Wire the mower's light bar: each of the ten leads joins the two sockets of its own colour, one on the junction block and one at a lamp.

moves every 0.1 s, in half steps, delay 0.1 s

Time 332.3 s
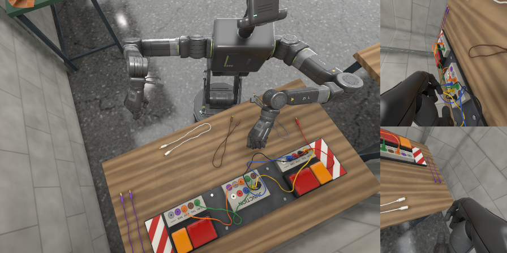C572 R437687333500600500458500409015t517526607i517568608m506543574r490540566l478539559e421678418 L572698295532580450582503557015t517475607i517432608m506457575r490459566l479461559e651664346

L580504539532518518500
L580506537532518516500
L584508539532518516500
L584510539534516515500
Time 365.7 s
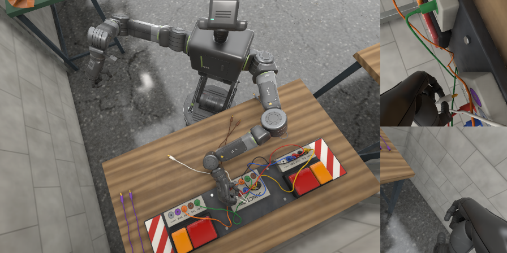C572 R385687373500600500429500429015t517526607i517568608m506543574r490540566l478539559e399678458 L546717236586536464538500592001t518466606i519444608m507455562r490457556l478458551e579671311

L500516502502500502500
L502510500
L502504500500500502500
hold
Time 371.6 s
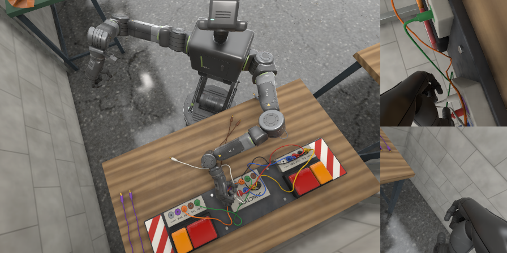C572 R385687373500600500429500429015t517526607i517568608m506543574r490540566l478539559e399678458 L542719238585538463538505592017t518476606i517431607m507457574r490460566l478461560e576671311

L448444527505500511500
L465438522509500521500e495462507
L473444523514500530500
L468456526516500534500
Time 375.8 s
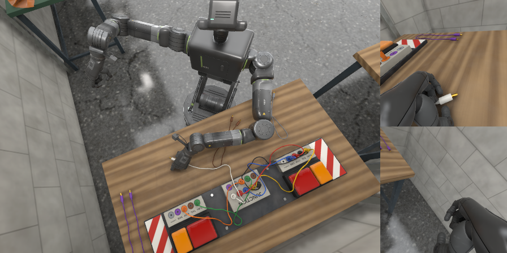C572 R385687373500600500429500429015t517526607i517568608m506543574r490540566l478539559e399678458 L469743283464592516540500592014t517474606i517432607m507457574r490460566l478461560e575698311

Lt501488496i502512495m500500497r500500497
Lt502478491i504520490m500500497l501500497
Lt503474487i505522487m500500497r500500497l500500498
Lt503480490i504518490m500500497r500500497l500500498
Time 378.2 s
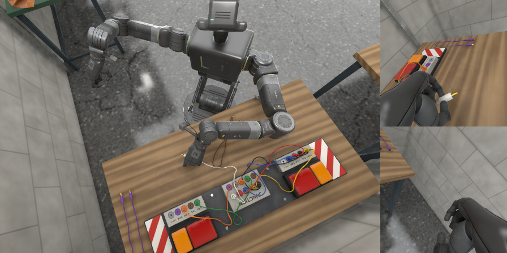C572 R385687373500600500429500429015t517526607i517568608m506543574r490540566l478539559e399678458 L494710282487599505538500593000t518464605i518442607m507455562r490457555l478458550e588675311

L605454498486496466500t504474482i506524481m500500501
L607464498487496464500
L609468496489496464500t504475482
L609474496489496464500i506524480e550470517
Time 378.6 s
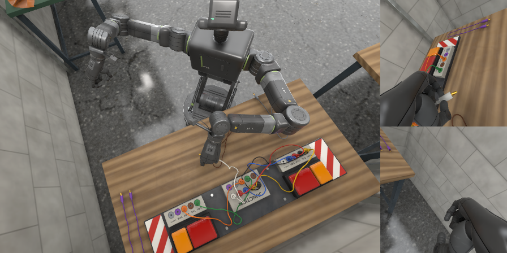C572 R385687373500600500429500429015t517526607i517568608m506543574r490540566l478539559e399678458 L516702282512599495535500594000t518463605i518442607m507455563r490457555l478458550e598667313

L611478497486496466500e556476520
L611482499486498466500e556480522
L611484497487498464500
L613492497489496464500t503476484i506524481l501500500
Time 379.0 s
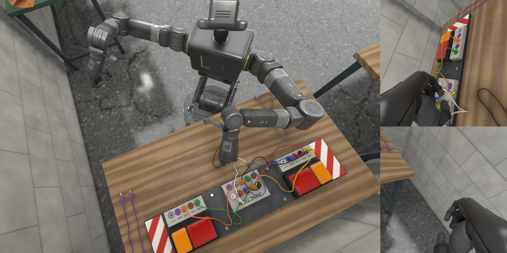C572 R385687373500600500430500429015t517526607i517568608m506543574r490540566l478539559e399678458 L537698281532594488534501594000t519463605i518442607m507455563r490457555l478458550e607663317

L611494497489496464500t503477484
L611498497489496464500t503479487i505522484m500500499
L611502497489496464500t503482489i505520486e555504529
L613506497489496464500t502484491i504517488e562506534
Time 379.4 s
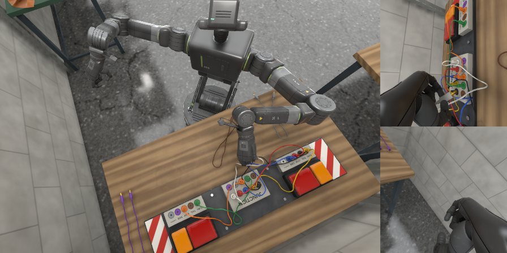C572 R385687373500600500429500429015t517526607i517568608m506543574r490540566l478539559e399678458 L564697280558579481531500595000t519463605i518442607m507455562r490457555l478458550e621664323

L613510497489496464500t501489494i503514491m500499499r499499499l500499500
L611516497489496464500t501490495i503513492
L611524497489496462500r499500500
R502498500 L607530496489498462500i503512492m500501501r500500501l500501500
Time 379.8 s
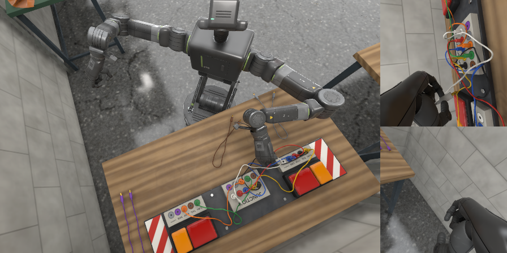C572 R386687373500600500430500429015t517526607i517568608m506543574r490540566l478539559e399678458 L587700279577560477528500596001t519464605i518442607m507454561r489456555l478457550e634669331

L605536496489498462500
L595544496490498466500
L583552499492496473500
L559554500494498483500
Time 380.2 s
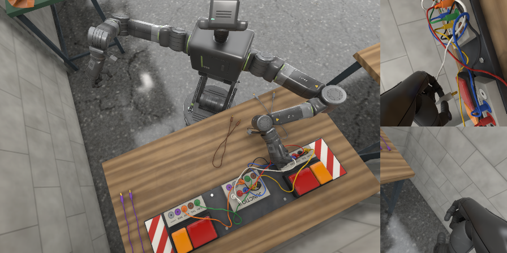C572 R386687373500600500429500429015t517526607i517568608m506543574r490540566l478539559e399678458 L608708278589539476527500596001t519464605i519442607m507455562r490456556l477458550e644677340

L538554499
L518536498
hold
hold
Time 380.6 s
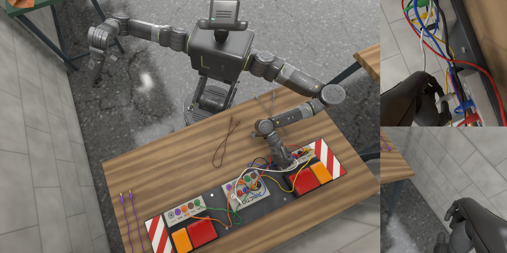C572 R386687373500600500429500429015t517526607i517568608m506543574r490540566l478539559e399678458 L613716278590535475527500596001t519464606i519442607m507455562r490456556l477458550e646680343

hold
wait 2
L498498500
hold
hold
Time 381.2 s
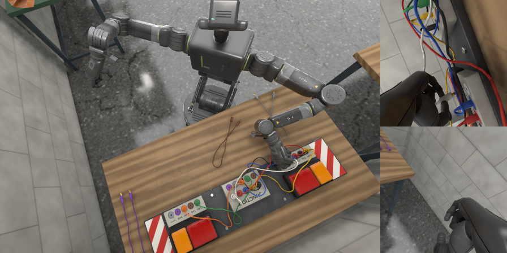C572 R386687373500600500429500429015t517526607i517568608m506543574r490540566l478539559e399678458 L612716278590536475527500596001t519464606i519442607m507455562r490456556l477458550e646680343

hold
L502506502501500496500
L502514502503500492500e495492491
L502518502504500488500e488494486
L502516500503500490500
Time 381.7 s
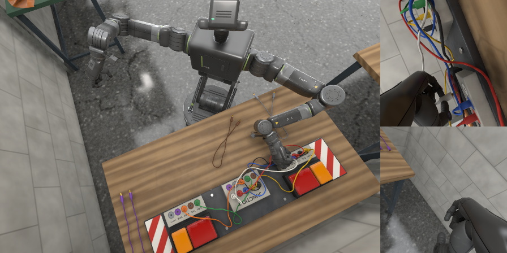C572 R386687373500600500429500429015t517526607i517568608m506543574r490540566l478539559e399678458 L613717278591533476527498596001t519465606i519442607m507455562r490456556l477458550e645679341

L502514502503500494500
L502508500500500498500
L502504498
L503500496
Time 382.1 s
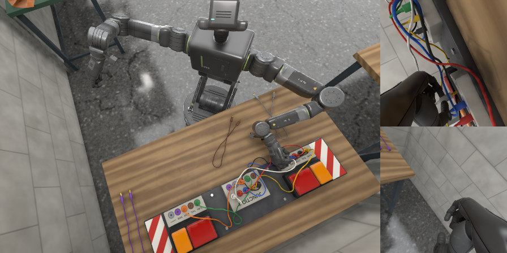C572 R386687373500600500429500429015t517526607i517568608m506543574r490540566l478539559e399678458 L613720278593529476526496596001t519465606i519442607m507455562r490456556l477458550e644679340

L501498496
L500498498t500489495i503513491
hold
hold
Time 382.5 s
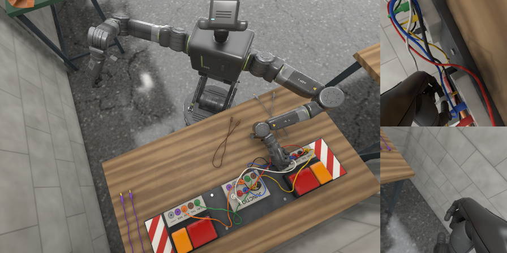C572 R386687373500600500429500429015t517526607i517568608m506543574r490540566l478539559e399678458 L613720278593529476526496596001t519465606i518442607m507455562r490456556l477458550e644679340

L502504500
L502508500
L500508500
L500504502
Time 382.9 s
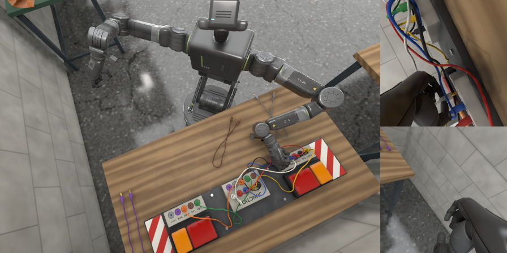C572 R386687373500600500429500429015t517526607i517568608m506543574r490540566l478539559e399678458 L613721278593529476526496596001t518465606i518442607m507455562r490456556l477458550e644680340

L498504502499500504500t501486493i502512494
L498504502501500506500
L498504502501500506500
Lt502484491i503515491l501500501
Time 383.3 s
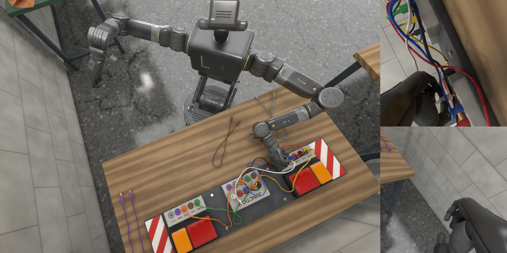C572 R386687373500600500429500429015t517526607i517568608m506543574r490540566l478539559e399678458 L613722278592532476527496596001t517464606i518442608m507455562r490456556l477458550e644680340

Lt503481488i504518488
Lt503479486i504520486
Lt504476484i505523484
L502504502498500500500t505473480i506526480
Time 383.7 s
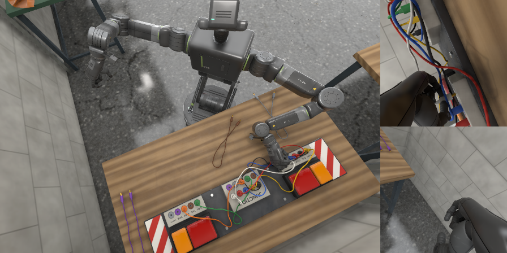C572 R386687373500600500429500429015t517526607i517568608m506543574r490540566l478539559e399678458 L612722278591533476527497596000t517464606i519442608m507455562r490456556l478458551e644680340

L502510502494500503500
L502514502491500505500
L502516502489500505500
L502518502489500505500
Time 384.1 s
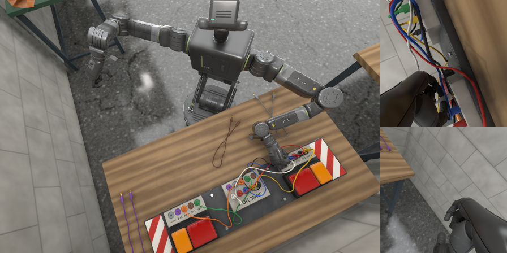C572 R386687373500600500429500429015t517526607i517568608m506543574r490540566l478539559e399678458 L613724278591533474526502596000t517463606i518441608m507455562r490456556l478458551e644681340

L502520500489500505500
L504522501489500505500
L504522501489500505500
L504522501493500505500
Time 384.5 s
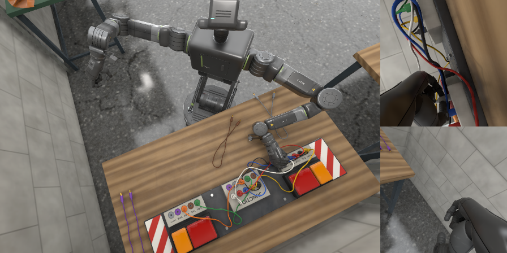C572 R385687373500600500430500429015t517526607i517568608m506543574r490540566l478539559e399678458 L612725278590534471526512596000t515463606i518441608m507455562r490456556l478458551e644682340

L504522499
hold
L504520499504502503500
L504520499505502505500
